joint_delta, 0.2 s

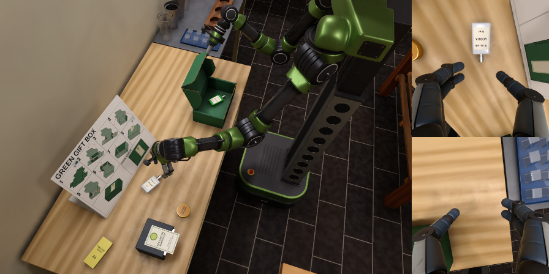R joints -7 12 116 34 -100 106, 570 -113 992, 35 -7 -93, -3 -100 6, 75, tips 0 -47 145, 12 45 147, -12 46 147. L joints 44 28 86 37 -94 109, 549 589 950, 8 14 -99, 84 -54 0, 57, tips 0 38 145, 12 -37 147, -12 -37 147. Torso joints 638. Base. Camera 228 1054 2089, 14 -50 -85, -95 -31 3

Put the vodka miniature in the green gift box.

R500500501500499500500t500500500i500500500m500500500 L505542418476581496501t500500500i500500500m500500500 B500500500
